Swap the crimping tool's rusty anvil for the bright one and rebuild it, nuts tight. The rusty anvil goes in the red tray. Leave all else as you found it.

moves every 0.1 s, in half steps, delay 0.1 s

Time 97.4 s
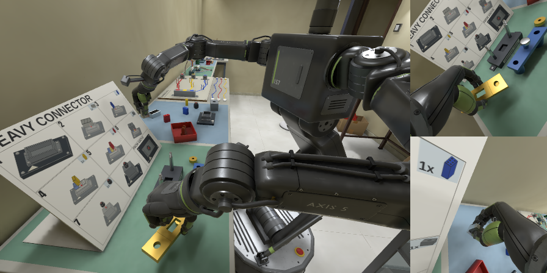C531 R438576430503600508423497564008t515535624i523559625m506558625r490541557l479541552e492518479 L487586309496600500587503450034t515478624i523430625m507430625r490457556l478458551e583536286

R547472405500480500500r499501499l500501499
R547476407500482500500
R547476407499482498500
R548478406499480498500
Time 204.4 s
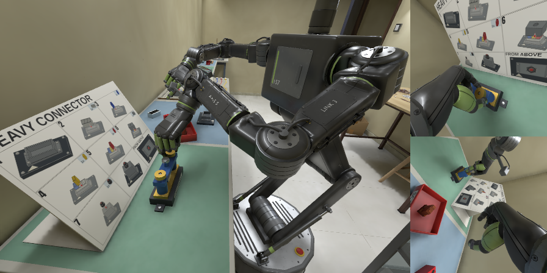C531 R465564444443581488497483402033t515513624i515580626m506543574r490540566l478539560e533523536 L476581365500600500577500563012t517473624i515436625m506456570r490460562l479461556e539550323

L504498495498616501500t497483495i502516495m500500497r500500497l500500498
L503498496500610500500i503517495m500500497l500500498
L502498495500604500500t495483495m500500497r500499498l500499498e535472453
L502498495499570503500i503518494m500500497
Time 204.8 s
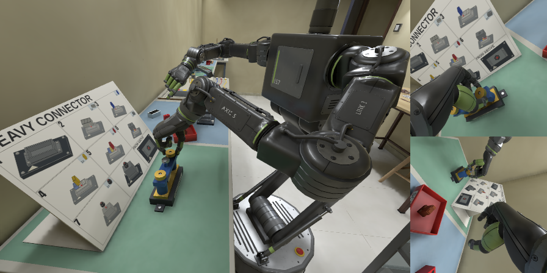C531 R465563444443581488497483402033t515513624i515580626m506543574r490540566l478539560e532523536 L476581365500600499599500485012t518473624i515435625m507456566r491461559l479461553e550546307

L501496493502530503500
Lm500499498r499499499l500499499
L499498494500500500500
hold
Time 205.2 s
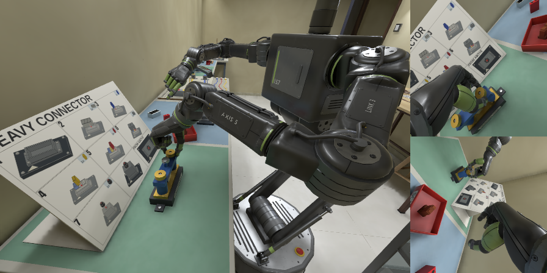C531 R465563444443581488497483402033t515513624i515580626m506543574r490540566l478539560e532523536 L476581365499600500593501463013t518473624i515436625m507455563r490459557l478459552e553543303

Lt494483495r500499499l500499499
L499498494498526501500e501480493
L501500493498562501500
L500500491498580501500r500498499
L499500494499586498500
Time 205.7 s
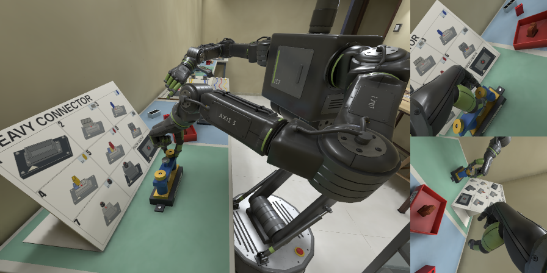C531 R465563444443581488497483402033t515513624i515580626m506543574r490540566l478539560e532523536 L476581365499600499583501444012t516473624i515435625m507455563r490458556l478458551e553540302

L500500496499588498500
L503500496500562500500
L503500496501528502500
hold
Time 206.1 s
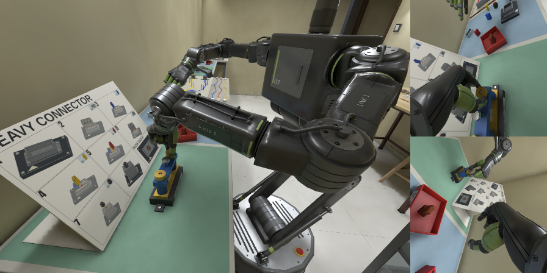C531 R465564444443581488497483402033t515513624i515580626m506543574r490540566l478539560e532523536 L476581365499600500539500408012t518472624i515435625m507455563r490457555l478458551e548540306

Lt493485495
hold
L503500496497532499500
L503502496496576497500
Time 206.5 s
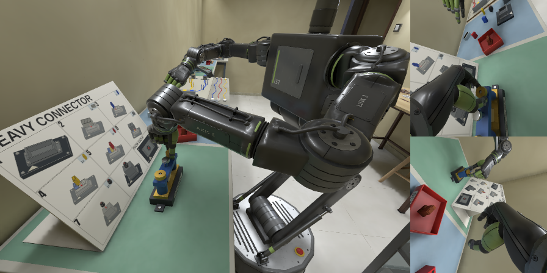C531 R465563444443581488497483402033t515513624i515580626m506543574r490540566l478539560e533523536 L476581365499600500536501407012t518472624i515435625m507455563r490457555l478458551e548540307

L503502496496604497500
L503502496497616499500t492486496i504520494
L508500498499596498500
L513500495498548497500t500491498
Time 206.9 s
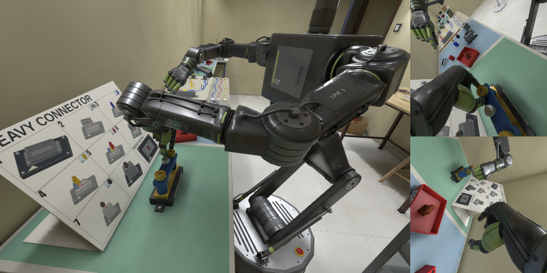C531 R465564444443581488496483402033t515513624i515580626m506543574r490540566l478539560e533523536 L474581365498600500469500405009t511468623i515434626m507455563r490457555l478458551e535538322

Lt504495499i503517494
hold
Lt507491498i502515495
L511500487t504495499i501508498
